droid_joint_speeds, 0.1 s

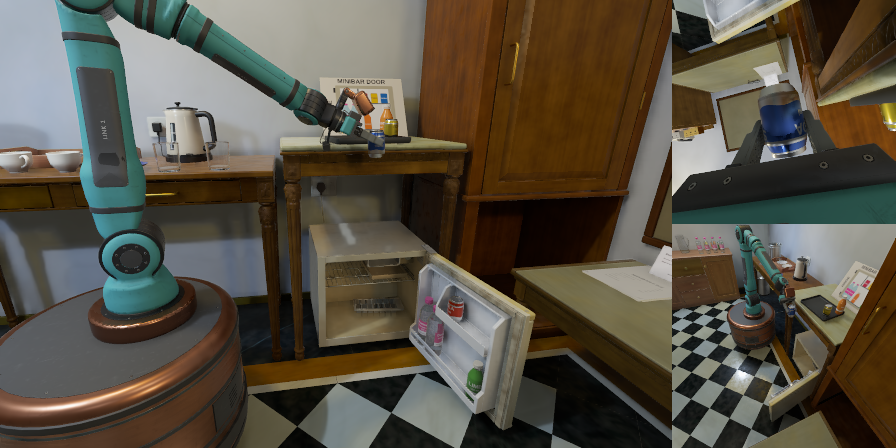R joints 11 -4 124 78 -16 -69, 731 -197 901, 79 -44 -44, 49 87 2, 51. Base. Camera 18 -961 967, 56 77 -31, 81 -59 0

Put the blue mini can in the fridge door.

[0.22, 0.14, 0.17, -1.20, 0.02, 1.12, 0.57, 0.000, 0.000, 0.00]
